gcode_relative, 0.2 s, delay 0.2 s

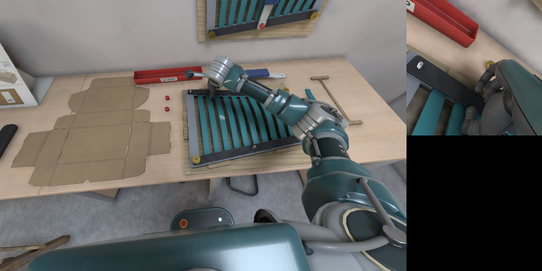R 634 -100 18, 0 0 -100, 99 -12 0, 14, tips 17 26 107, 17 66 108, 6 44 64, -10 41 58, -21 40 53. Base. Head -6 60. Camera 120 -10 535, 49 -5 -87, -10 -100 0

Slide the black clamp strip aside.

G91 G1 X-0.3 Y0.0 Z9.5 A0.1 B0.2 C0.0 S0.0
M100 (ring) -0.9 1.0 -1.3
